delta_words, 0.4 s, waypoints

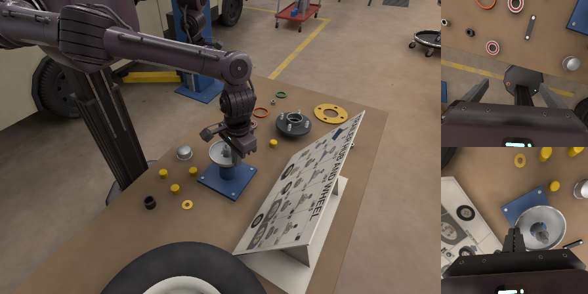R 28 538 476, 0 100 0, -55 0 83, 2. L -99 484 846, 0 100 0, -39 0 -92, 110. Base. Camera 664, -3 71 71, 100 4 0

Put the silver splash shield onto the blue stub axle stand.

R down 34 tipaway 0 close 2 L right 0 tipaway 0 B500500500
